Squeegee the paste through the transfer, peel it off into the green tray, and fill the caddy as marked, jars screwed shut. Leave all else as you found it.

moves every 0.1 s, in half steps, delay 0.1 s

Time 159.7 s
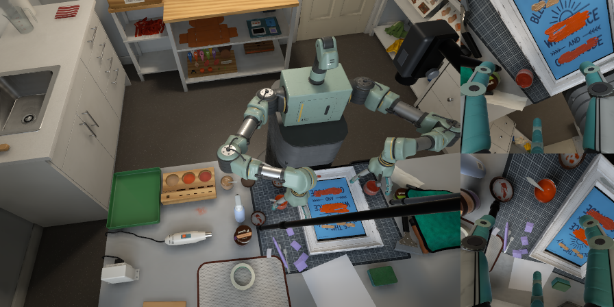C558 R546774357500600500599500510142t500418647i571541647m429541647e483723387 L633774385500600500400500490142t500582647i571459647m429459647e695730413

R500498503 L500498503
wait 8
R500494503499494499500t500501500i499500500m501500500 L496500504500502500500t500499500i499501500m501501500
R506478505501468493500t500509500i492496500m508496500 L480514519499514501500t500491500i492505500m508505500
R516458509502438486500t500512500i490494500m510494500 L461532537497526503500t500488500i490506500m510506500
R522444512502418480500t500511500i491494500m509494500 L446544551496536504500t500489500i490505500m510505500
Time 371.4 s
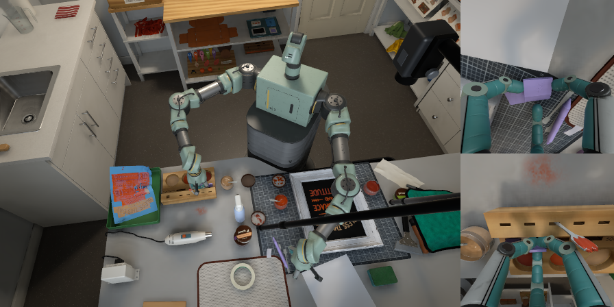C558 R441807397500600500409500542003t500493647i507503646m489507647e425731464 L552819308500600500455500411044t500533635i525485632m476486632e594748364

Lt500493496i494505498m504503499
Lt500494496i495506498
Li495507498
Lm501501499
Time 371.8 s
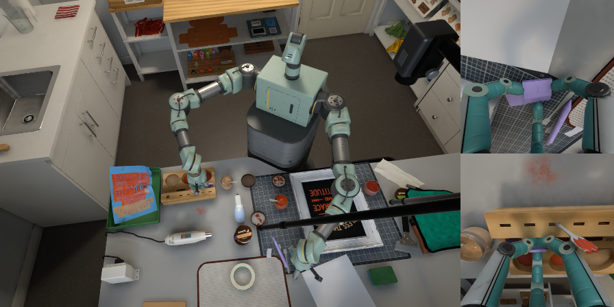C558 R441807397500600501409500542003t500493647i507503646m489507647e426731464 L552819308500600500455500411039t500532634i524484632m481489630e594748364

hold
hold
hold
Rt500505498i495498498m506496497 L502486504i496508498m502500499
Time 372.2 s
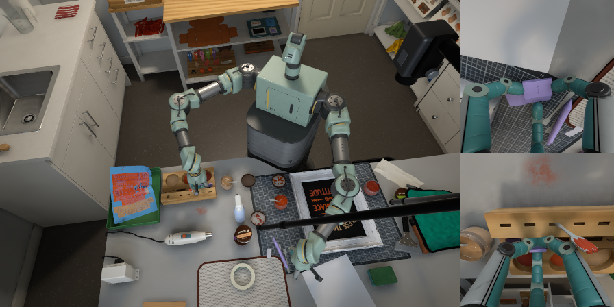C558 R441807397500600500409500542003t500493647i507503646m489507647e426731464 L552819308500600500455500411039t500532634i524484632m480489630e594748364

Rt500501499i499499499m502499499 L505474507
Rt500499500i501500500m499500500 L515456516
R500492503t500498500i502501500m498501500 L525446529
R501470501t500497500i503502500m498501500 L530440541
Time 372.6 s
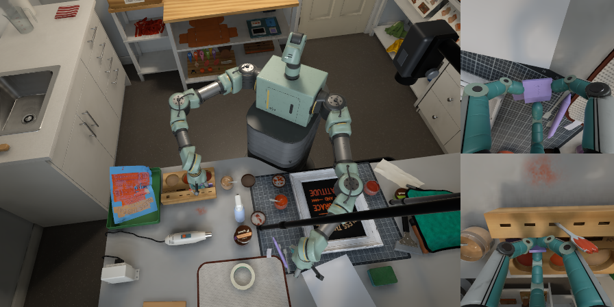C558 R441807397500600501409500542005t500491647i507503646m487508647e426731464 L553815309500600500455500411039t500532634i525484632m481489630e596746364

R504444501499504499500t500500499i501500500m501500500 L528442552500506503500
R511428499497526494500t500494500i505503500m496502500 L516444566502532510500
R521426498497554489500t500487500i510506500m491505499 L504446579502564518500
R531430496499578483500i510506500m493504499 L490448591501588525500
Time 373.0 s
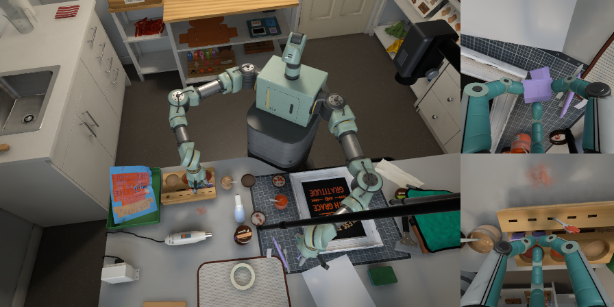C558 R442798397502600499413502549013t500487647i511505646m485509647e425727465 L558805319497600500445498416039t500532634i525484632m481489630e611741365

R537432495500590479500i507505501m497502500 L481450599500598530500i496509497m501501498
R541434494503594476500 L477450603496600531500
R545432495506594476500 L474450603492600533500
R555432496510594474500 L471452603486600536500
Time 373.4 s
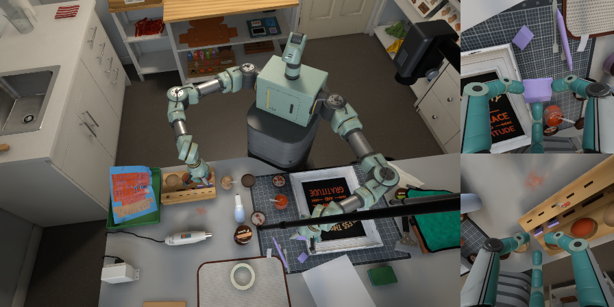C558 R449786395514599496453510588030t500477647i519511647m480512647e425724467 L554796336481598505409484462039t500533634i525485632m481489628e625738368

R562430500511590473500 L468452601482598538500
R571430502511582467500 L461452597478596539500
R577428505512572463500 L455452594475594539500
R584428506512566460500 L446452592475582539500
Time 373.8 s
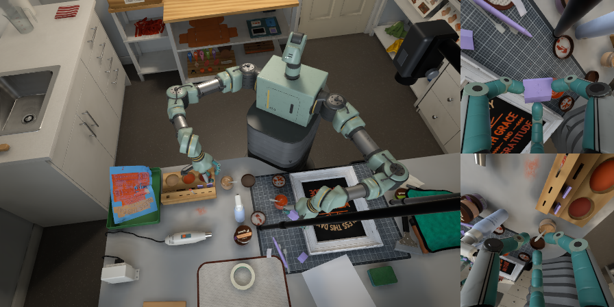C558 R461773395528596491507507599030t500477647i519511647m480512647e425723467 L547788354463592511410462523040t500533634i525485632m481489628e634738371

R590426509514562458500 L440452589478568536500
R595426511518560457500 L433450585480556536500
R600424512521558457500 L426450581480550533500
R603424512525556455500 L419450577479546535500
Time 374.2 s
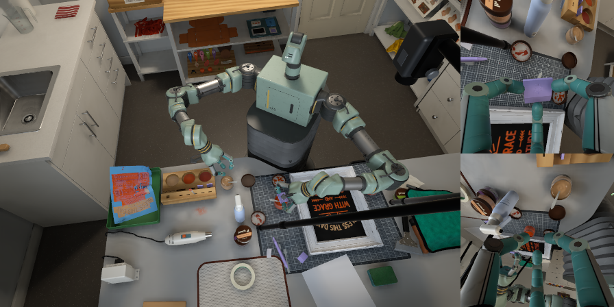C558 R478760396547587485544491589030t500477647i519511647m480512647e424725468 L536779369449584516439451562040t500533634i525485632m481489628e635739372

R598428511525552458500 L412452576478544536500
R568450508518536468500 L409452574476542538500
L408452571475540537500e435506479
Re500498500 L410452569473538535500
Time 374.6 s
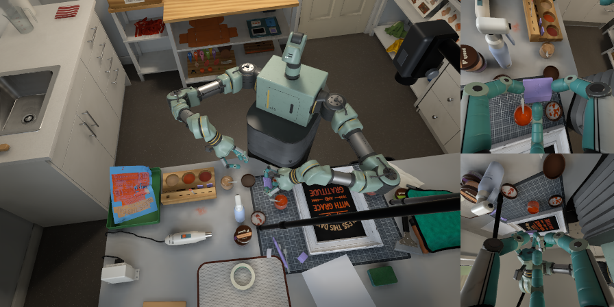C558 R494749397561577481563469571030t500477647i519511647m480512647e425728465 L520770383436574521470452582040t500533634i525485632m481489628e627741369

L417454565475534534500
L443466548480524525500
L470482527489512515500
hold
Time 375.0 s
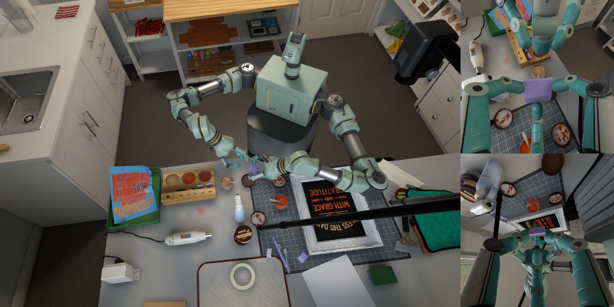C558 R494749397561576481563467571030t500477647i519511647m480512647e425727466 L506763393428565523495461592040t500533634i525485632m481489628e616741365

Lt500494498m500501500
hold
hold
L500498503t500493497i495507497m500499501
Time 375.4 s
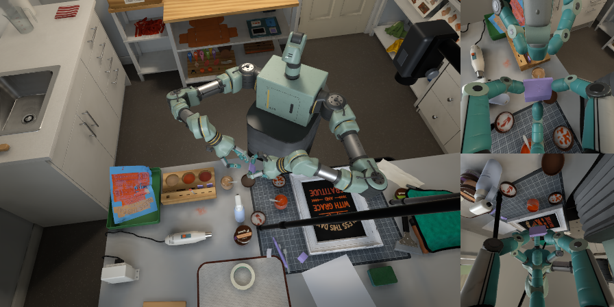C558 R494749397561576481563468571030t500477647i519511647m480512647e425727466 L505763393427564524496462592039t500533634i525486632m481490628e615741365

hold
hold
R517516496500492500500
R531534490497486500500
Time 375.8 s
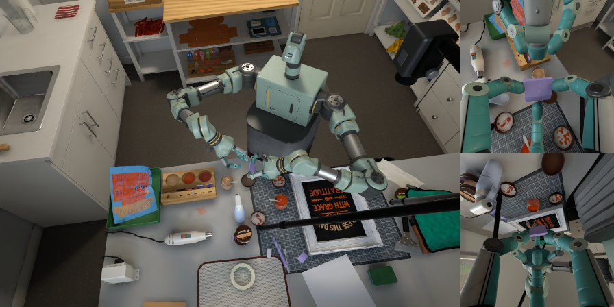C558 R494749397561576481563468571030t500477647i519511647m480512647e425727466 L505763393427564524496462592040t500533634i525486632m481489629e615741365

R538544488497484500500
R534538490497488500500
R525530496
R521522498
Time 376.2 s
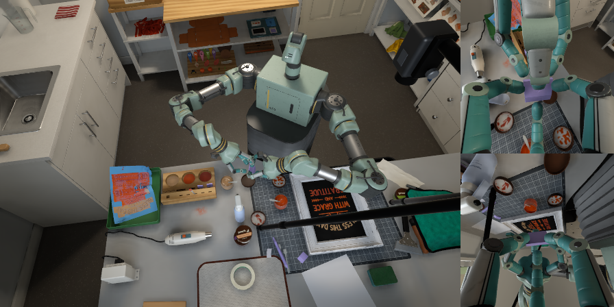C558 R500756395563576485556468576030t500477647i519511647m480512647e427731461 L505763393427564524496462592040t500533634i525486632m481489629e615741365

R513512501
hold
hold
Rt500505500i496497500m504497500
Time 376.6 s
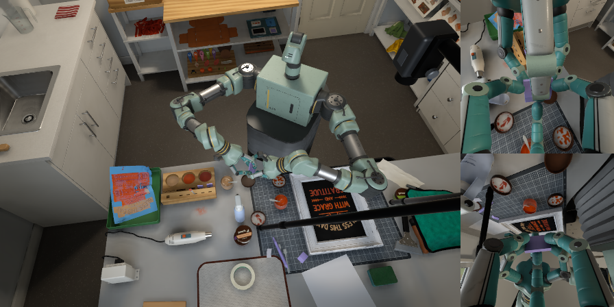C558 R502759394563576485556469577030t500477647i519511647m480512647e428733460 L505763393427564524496462592040t500533634i525486632m481489629e615741365

Rt500506500i495497500m505497500
Rt500506500i495497500m505497500
Rt500506500i495497500m505497500
Rt500506500i495497500m505497500
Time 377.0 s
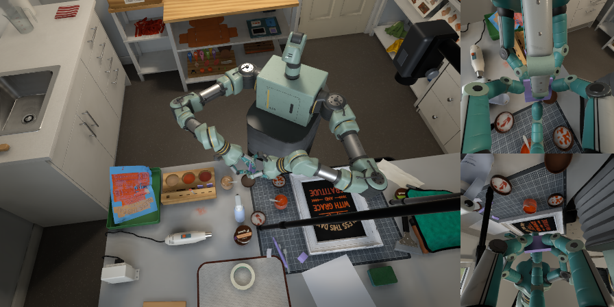C558 R502759394563576485556469577018t500483647i515508647m485509647e428733460 L505763393427564524496462592040t500533634i525486632m481489629e615741365

Rt500506500i495497500m505497500
Rt500506499i495497499m506497499
Rt500506499i494497499m501499499
Rt500505500i494497499
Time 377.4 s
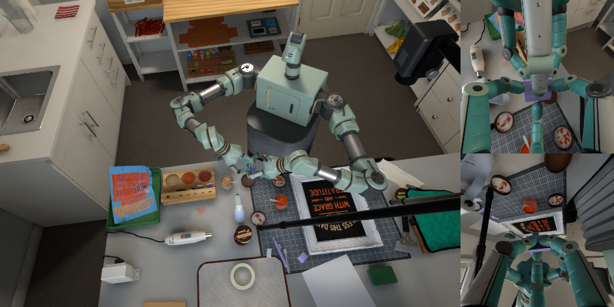C558 R502759394563576485556469577007t500491647i510505647m488507648e428733460 L505763393427564524496462592040t500533634i525485632m481489629e615741365

Rt500499500i494497499
Rt500503498i494497497m508496497
Rt500509494i488494491m516491491
Rt500515491i481490485m522488486
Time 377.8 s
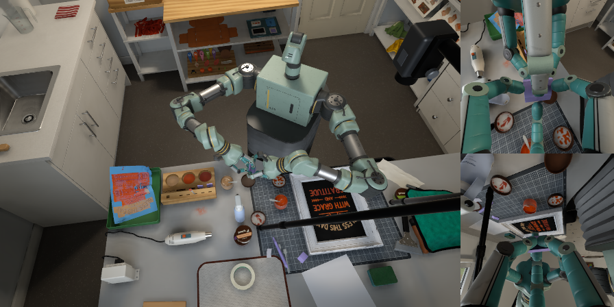C558 R502759394563576485556469577004t500492647i508503647m488507647e428733460 L505763393427564524496462592040t500533634i525485632m481489629e615741365

Rt500511494i485493490m516491490
Rt500510495i486493492
hold
hold
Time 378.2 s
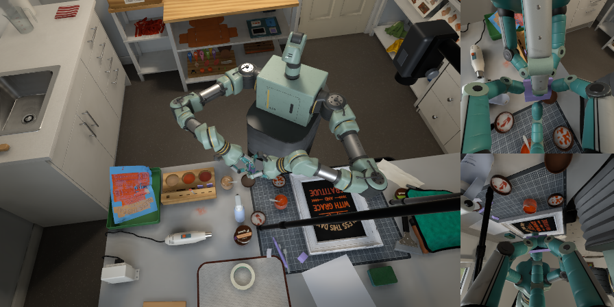C558 R502759394563576485556469577002t500493646i507503646m489506647e428733460 L505763393427564524496462592040t500533634i525485632m481489629e615741365

Lt500497499i498504499
Lt500501500i499500500
Lt500501501i501499500m499499500
Lt500503503i502499500m497498500
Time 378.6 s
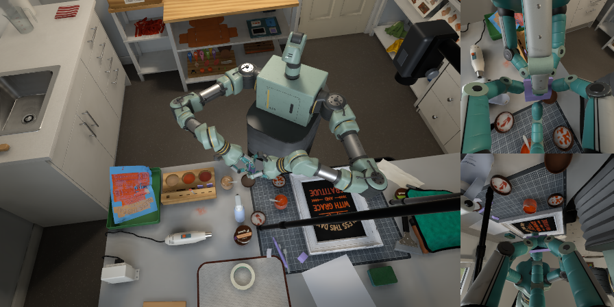C558 R502759394563576485556469577002t500493646i507503646m489506647e428733460 L505763393427564524496462592041t500534634i525485633m481489629e615741365

Lt500503504i504499502m496498500
Lt500507507i506497507m491495508
Lt500502503i506497507m490495509
Lt500501501i503498504m492495507
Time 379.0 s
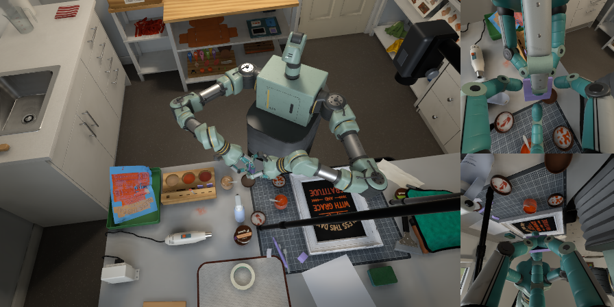C558 R502759394563576485556469577002t500493646i507503646m489506647e428733460 L505763393427564524496462592054t500540641i531482637m475485634e615741365

Lt500501500m495497503
Lt500499499
Lt500498498
hold
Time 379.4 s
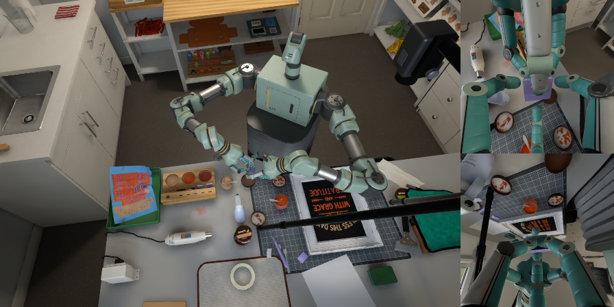C558 R502759394563576485556469577002t500493646i507503646m489506647e428733460 L505763393427564524496462592060t500539640i533481639m468482639e615741365

hold
hold
Ri486494491 L508490500
L527474494
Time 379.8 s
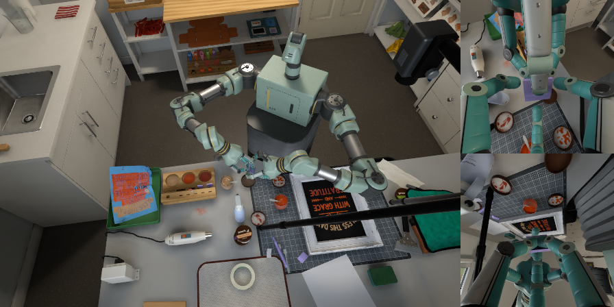C558 R502759394563576485556469577002t500493646i507503646m489506647e428733460 L505763393427564524496462592059t500537639i533481639m468481639e615741365

R489490503 L543468485507494495500t500496496i496503494m504503494
R469474507499498501500 L556472478518482489500t500495494
R441476508490484508500 L559492467534464477500i496502494m504502495
R411496508476462521500 L559510459554442465500i497501498
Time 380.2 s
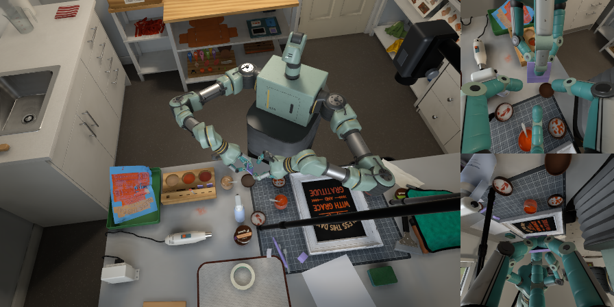C558 R499757395563577485556469577002t500493646i507503646m489506647e428732461 L513759390428566523489456589049t500533634i529484634m472484633e621739367

R390520505466442531500 L559526453564426456500
R377534502462432536500t500511494m517490489 L559534451569418454500t500499500i500501500
R375536500462428536500t500512493i484493490m519489488 L560534449566414454500t500500503i497502499m504502499
R374538502465426536500t500514492i482492488m521488486 L561536450563410455500t500500501i500501500m500501500
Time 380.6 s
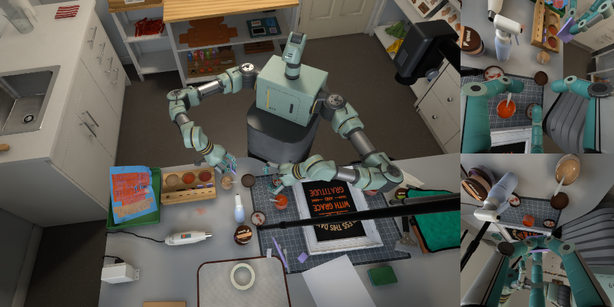C558 R479761395553584489529494596002t500493646i507503646m489506647e425727466 L524764381437575520442437551047t500532633i527485633m473484632e629738369

R376538503468424536500t500515491i481491487m522488485 L560536449560408455500t500499500i498501500m501501500
R376538503472422534500 L557536449556406456500t500499498i501499500m499499501
R377540502476420532500m522487485 L554536446552404458500
R375540500477418531500 L553538445548400460500
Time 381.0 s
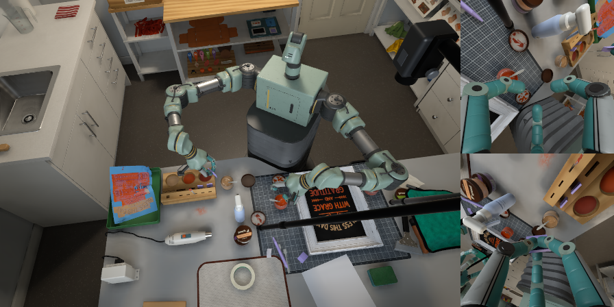C558 R456768395538592493481515597001t500494645i507503646m489507647e424723469 L535771371448584517415450484045t500531633i526485632m474485633e633737371

R375540500480418531500 L550540442545398460500
R376538503483416531500 L548542441542396460500
R381542503487416529500 L547544440539394463500
R388546501490414529500 L544546437535392464500
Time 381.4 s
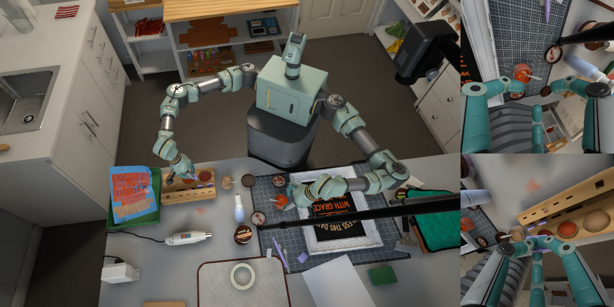C558 R433776395523597498433517573001t500494645i507503646m489506647e425720467 L545779360461591513437483424046t500531633i527485632m474484633e635737372

R407556502493430523500 L541550434529392465500
R436570502496456516500 L536552433525390466500e477502490
R463586505499480507500 L534552433521388468500e468506487
R485598502t501509495i487494492m517490490 L532550432518388468500
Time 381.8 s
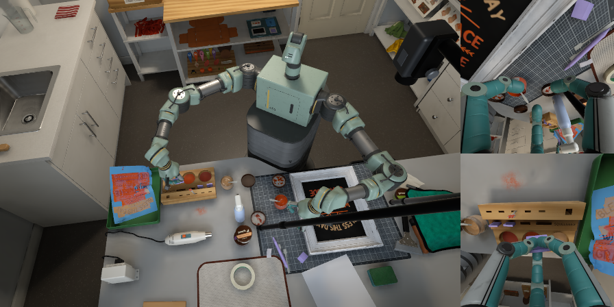C558 R417787395511599501409509541001t500494645i507503646m489506647e427723463 L552789348474596509499509400046t500531633i527485632m474484633e633738371

R494580503i486493491 L528548431516386471500
R503548503 L525550431511386473500
R503514503 L518548424504390474500
L509546416502402477500
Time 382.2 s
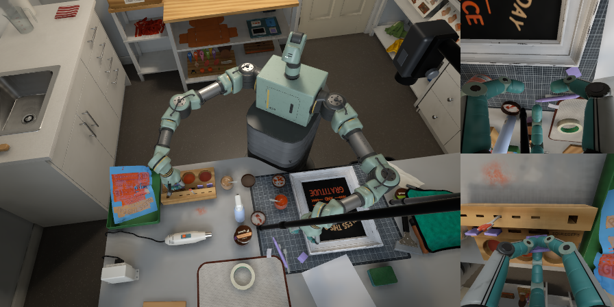C558 R415800395510599502409509540002t500494646i507503646m489506647e427731462 L558798335487599504566512425046t500531633i527485632m474484633e627741369

L494544405499416480500
L481538399498430485500
L475528415497446489500
L481514447497468494500
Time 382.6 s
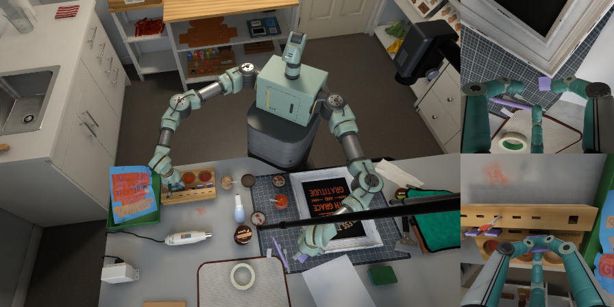C558 R415800395510599501409509540002t500494646i507503646m489506647e427731462 L557807317498600502595502468046t500531633i527485632m474484633e613744365

L490504478497484497500
hold
L500496500
hold
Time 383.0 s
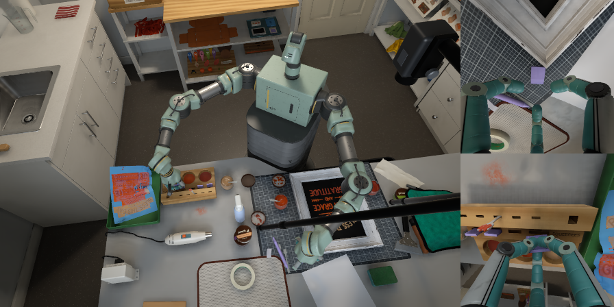C558 R415800395510599501409509540002t500494646i507503646m489506647e426731463 L555808312500600500598500479046t500531633i527485632m474484633e603745364

hold
hold
hold
R502498504
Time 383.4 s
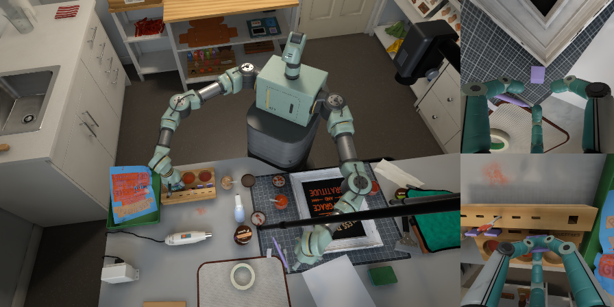C558 R415800395510599501409509540002t500494646i507503646m489506647e427731462 L555808312500600500598500478046t500531633i527485632m474484633e603745364

hold
hold
R500506503500504500500t501508496i488494492m516491491 L505518507500506500500
R499514501500508500500t501507497i490495494m514492492 L505538510500512500500
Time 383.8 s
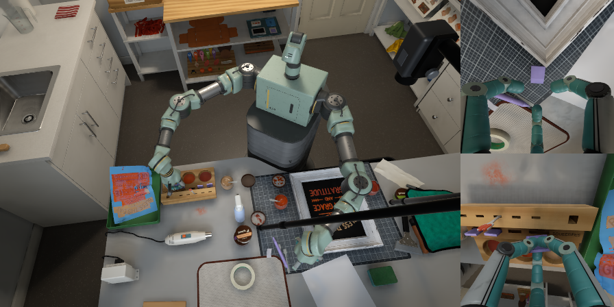C558 R415800395510599501409509540002t500494646i507503646m489506647e426731463 L555808312500600500598500478046t500531633i527485632m474484633e603745364

R499516501500508500500t501506497i491496494m513493493 L506550511500512500500
R499512501t501505497i492496495m511493493 L505544507500510500500
R497506503i492497495m511494494 L503536506
R496504502t500504498i493497496m510494495 L503526506t500497500i497502500m504503500
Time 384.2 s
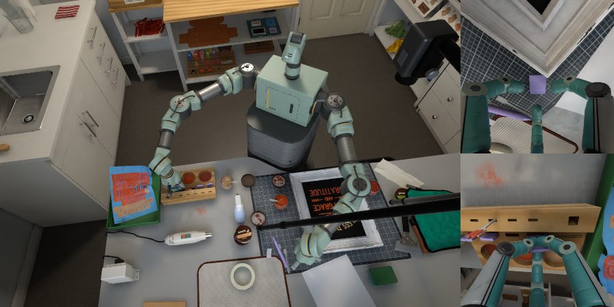C558 R415803395510599501410509544003t500493646i507503646m489506647e427733462 L556817313500600501596500472046t500531633i527485632m474484633e604749365

R496504502i493498496 L502514504t500496500i496502500
R499506501m509495495 Li496502500m505503500
R503508503500500506500 Lt500494500i496502500m505503500
R509508502499500513500i493498497 Li496502500m504503500
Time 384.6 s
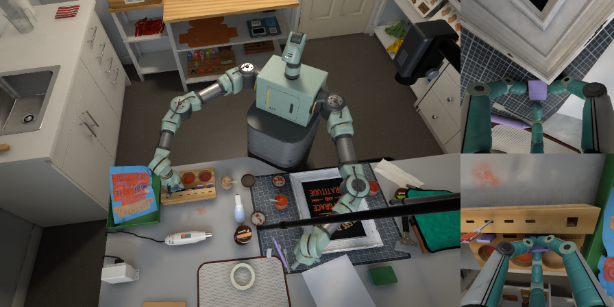C558 R414805394510599501410509544003t500493646i507503646m489506647e427734462 L556820313500600500596500471037t500527633i523487632m478487633e604751365

R510510504498500517500t500504498 Lt500496500i496502500m504503500
R509508502498500517500 L500498503t500497500i496503500m504503500
R506506503 Lt500502500i501500500m504502500
Lt500500499i498502499m502501499
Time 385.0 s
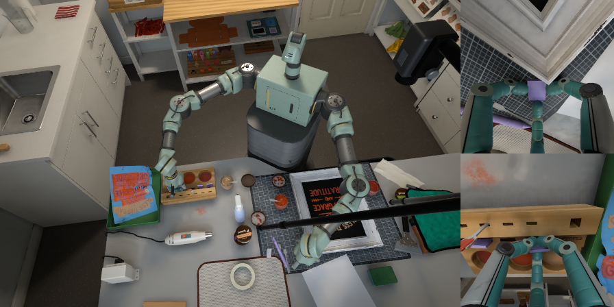C558 R415807394501600500410501544003t500493646i507503646m489506647e426734463 L556820313500600500596500471029t500524633i520488633m482490633e604751365

Lt500497498i495503497m504502497
R503498503 Lt500496498i494504497m505502497
Li494503497m505502497
hold
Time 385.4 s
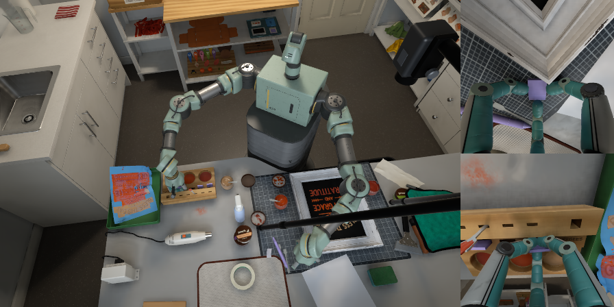C558 R415807394500600500410500544003t500493646i507503646m489506647e426734463 L556820313500600500596500471029t500524632i521488633m483491633e603751365

hold
Rt500502499i496499498m504497498 L502488504
Rt500499500i500499500m501500500 L503474506
Rt500498500i501501500m499501500 L503450514
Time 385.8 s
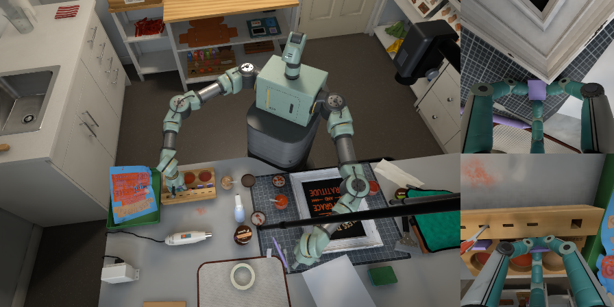C558 R415807394500600500410500544004t500492646i507503646m488506647e426734463 L556819313500600501596500471029t500524632i521488633m483491633e604751365

R501492501t500497500i503502500m498501500 L506436527499504501500t500498499i496503498m504501498
R501470501t500496500i504502500m497502499 L508432539500516503500
R501442501t500495500i506504500m497502499 L505438548500534506500
R502420504t500496500i504503500m499501499 L504450549502564510500i495503497
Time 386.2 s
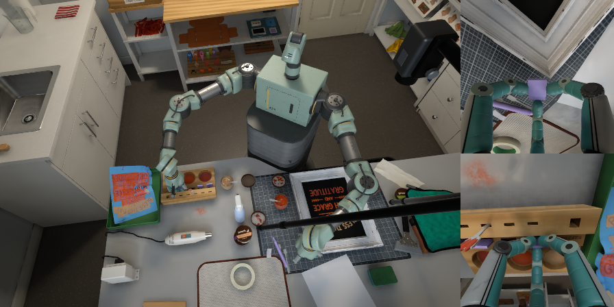C558 R415805394500600500410500544011t500488646i510505646m485508647e426733463 L557809318499600500594501466029t500524632i521488633m483491633e610746365

R504412504500502500500t500495500i504503500m499501500 L502462548501592514500t500497498
R516414504498512496500t500491500i507505500m496503500 L501470547499608518500m505502497
R536418503497526492500 L501472550497614521500i494503497
R567428504496548483500 L500472551494614522500
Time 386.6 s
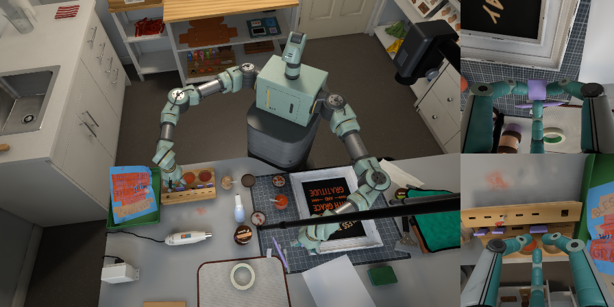C558 R417790394501600500412501547023t500480646i517509646m483510647e426725465 L557802326491600503561508421029t500524632i521488633m483491633e619742366

R594434507499566475500 L500472554490614523500
R609440508501580469500 L500472554486612525500
R614442509503582467500 L500472554483612525500
R615442507507584466500 L498472552480610525500
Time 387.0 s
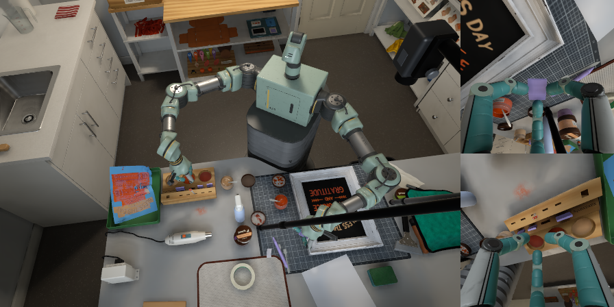C558 R434778395515599495439513578030t500477646i520511646m480512647e424720468 L556798336479598506494505400029t500524632i521488633m483491633e628740369

R615442507511582464500 L497472554476610527500
R615442507515582462500 L494472554474610528500
R615442507518580462500 L493472553470610530500
R615442507522578461500 L488472552467608530500
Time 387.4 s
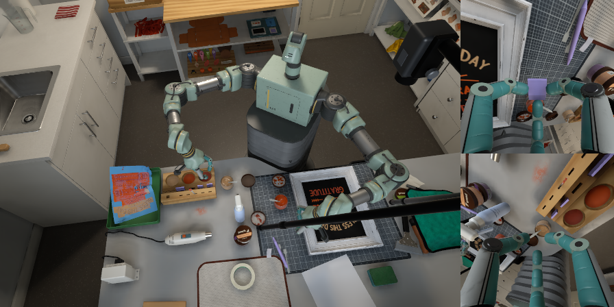C558 R455768396532594489489515598030t500477646i520511646m480512647e423721471 L555793345469595510433485428029t500524632i520488633m483491633e636739372

R614442506526576459500 L485472552465606530500
R615442507529574459500 L481472550462604530500
R615442507531574457500 L478472551459602533500
R615444507535572456500 L474470552459596533500
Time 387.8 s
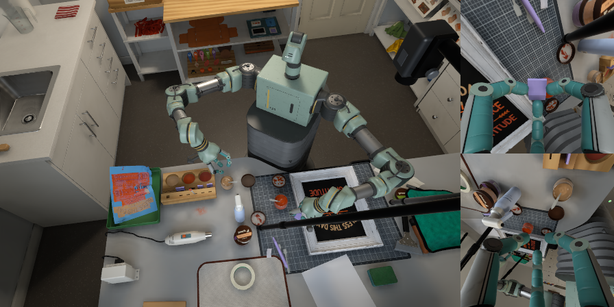C558 R476757396548586485537496593030t500477646i520511646m480512647e423724469 L552788354459590513409460489029t500524632i520488633m483491633e641739375

R607446508536566457500e513534471 L467466557462588533500
R573462506525544469500e512526475 L453462563466572531500
R536480505e506514487 L441458571472558531500
R507492504503506494500 L427454574475550531500e475498486
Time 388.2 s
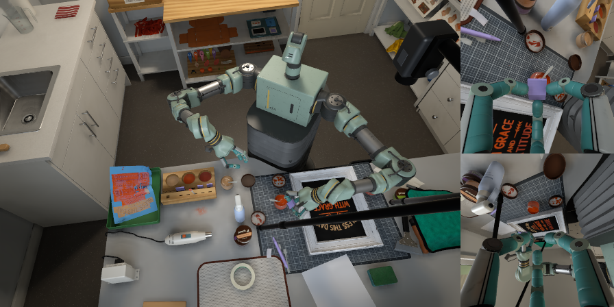C558 R494749397560577481563469572030t500477646i520511646m480512647e425729465 L545782364449584516428447545029t500524632i520488633m483491633e643740376

L419452575475546531500
R497498503 L410452572473546530500
L406452571472544531500
L401452570470542533500t500498499i496503498m504501498
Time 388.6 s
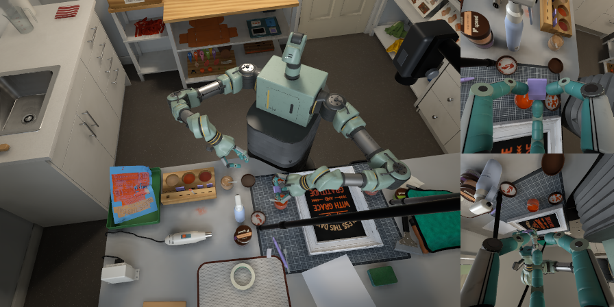C558 R494749397561577480563468571030t500477646i520511646m480512647e425729465 L530774377439577520455446571029t500524632i520488633m483491633e637739373

L401454570470540533500
L403454568469538531500
L410458564470536530500
L437470545478524521500
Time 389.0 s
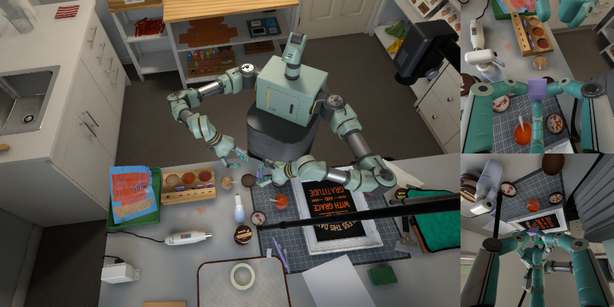C558 R494749397561577480563468571030t500477646i520511646m480512647e425729465 L512766389430568522485456588029t500524632i521488633m483491633e623740367

L466482526489512512500
L490492508496504504500i495503497
L500496503
hold
